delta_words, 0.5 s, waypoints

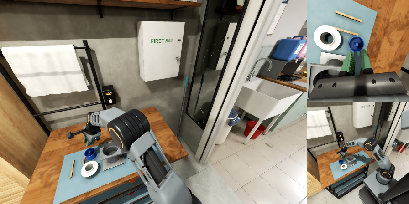R -380 568 437, -43 90 -5, -70 -30 65, 19. Base. Camera 728, 0 55 84, 100 0 0

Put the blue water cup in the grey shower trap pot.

R left 16 down 51 near 2 tipnear 2 cw 9 B500500500
